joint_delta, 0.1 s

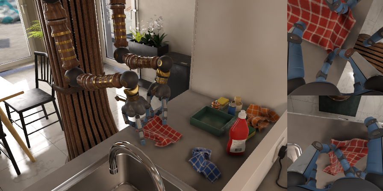R joints -3 5 4 103 10 -107 -44, 575 -201 951, 2 17 -98, 69 71 14, 0, tips 0 -10 175, 116 0 177, 0 8 174, -116 0 177. L joints -57 16 42 93 7 -101 77, 575 -63 951, -3 -30 -95, -51 -82 28, 0, tips 0 9 179, 116 0 177, 3 -9 179, -116 0 177. Torso joints 602. Base. Camera 1223 -991 1686, -54 69 -48, 80 60 -3

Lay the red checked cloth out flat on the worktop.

R500500500500500500500526t500481502i524500485m500519503r475500485 L500500500500500500500520t500518499i523500486m498483498r479500488 B500500500
